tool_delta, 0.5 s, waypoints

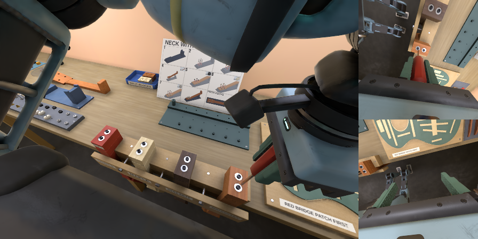R 404 145 -38, 0 100 0, 94 0 -34, 110. L 141 217 87, -1 100 1, 27 0 96, 26. Base. Head 20 48. Camera 448, 0 74 67, 100 0 0

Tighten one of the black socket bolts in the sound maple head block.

R500500500 L500499497501501376474 B500500500 E500500
